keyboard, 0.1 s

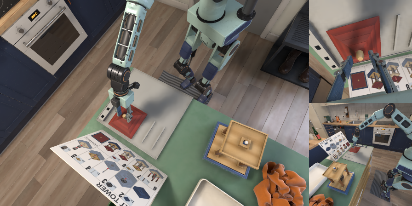R -255 794 248, -19 94 -29, 85 0 -53, 50. Base. Camera 879, -12 93 36, 99 13 0

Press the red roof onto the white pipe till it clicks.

> e1 x40
